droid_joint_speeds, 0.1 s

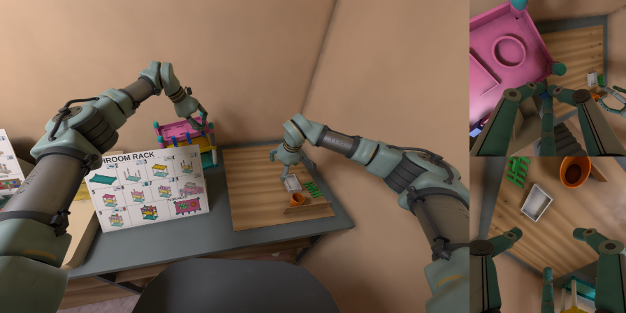R joints 77 34 -81 93 -149 105 97, 591 -186 165, 26 -6 -96, -29 95 -13, 91, tips 0 -54 146, 46 27 147, -46 27 147. L joints 91 23 -82 47 -108 92 -65, 709 164 284, 21 -37 -91, 45 -79 42, 7, tips 0 8 146, 12 -7 147, -10 -6 146. Torso joints 483. Base. Head 2 43. Camera 111 3 673, 73 2 -69, 3 -100 0

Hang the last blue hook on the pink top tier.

[-0.16, -0.06, 0.15, -0.59, 0.15, -0.03, 0.12, 0.35, 0.000, 0.000, 0.000, 0.000, 0.000, 0.000, 0.000, 0.000, 0.000, 0.00, 0.00, 0.00, -0.01, 0.00, 0.00, -0.01, 1.00, 0.000, 0.000, 0.000, 0.000, 0.000, 0.000, 0.000, 0.000, 0.000, 0.000, 0.000, 0.000, 0.00, 0.00, 0.00]
